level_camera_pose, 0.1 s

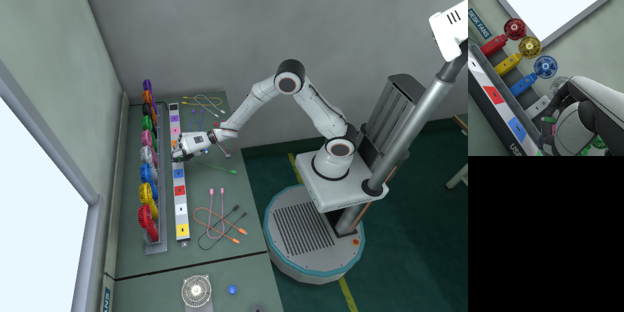R -282 1048 838, -67 74 -6, -64 -62 -46, 0, tips 21 53 154, 26 80 157, 9 65 89, -15 62 79, -31 59 72. Base. Camera 1137, -1 77 64, 100 1 0
R430762459433574494436438454000t500500500i500500500m500500500r500500500l500500500 B500500500

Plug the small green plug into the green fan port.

R431763457436575487444441442000t502509497i502492495l501500500
